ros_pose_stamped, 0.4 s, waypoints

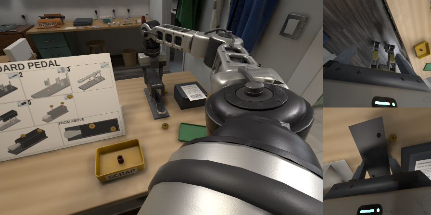R 412 -588 105, 0 0 -100, -71 -71 0, 58. L 367 168 315, 0 0 -100, 0 -100 0, 110. Base. Head -61 40. Camera 81 -74 449, 37 -67 -64, -87 -49 0
right_pose: {position: {x: 0.4116, y: -0.5882, z: 0.1050}, orientation: {x: -0.924, y: 0.382, z: 0.000, w: 0.000}}
right_gripper: {position: 0.0576}
left_pose: {position: {x: 0.3670, y: 0.1680, z: 0.3150}, orientation: {x: -1.000, y: -0.001, z: 0.000, w: 0.000}}
left_gripper: {position: 0.1100}
base: {forward: 0.0000, left: 0.0000, turn_left: 0.000}
head: {pan: -1.064, tilt: 0.697}

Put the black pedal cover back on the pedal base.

right_pose: {position: {x: 0.4119, y: -0.5884, z: 0.0672}, orientation: {x: -0.925, y: 0.380, z: 0.003, w: 0.003}}
right_gripper: {position: 0.0471}
left_pose: {position: {x: 0.3675, y: 0.1676, z: 0.3153}, orientation: {x: -1.000, y: -0.001, z: 0.000, w: 0.000}}
